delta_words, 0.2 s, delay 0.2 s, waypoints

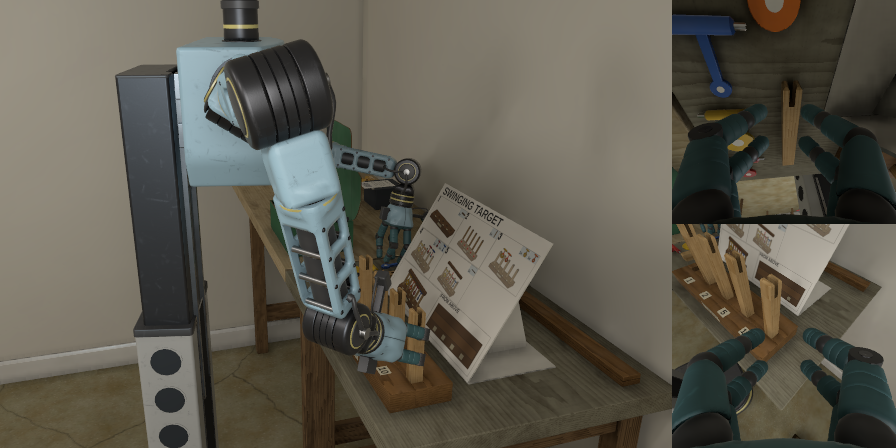R 100 499 852, 45 55 70, 87 -9 -49, 35, tips 19 -26 131, 19 26 131, -19 25 131, -19 -25 131. L 137 606 1473, -19 97 -17, 31 -10 -95, 31, tips 19 24 131, 19 -23 131, -19 -23 131, -19 23 131. Base. Camera 669, 0 33 94, 100 0 0

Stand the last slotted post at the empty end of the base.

R down 1 open 1t500500500i500500500m500501500r500499500 L left 3 down 27 near 12 tipright 1 open 1t500501500i500499500m500499500r500501500 B500500500
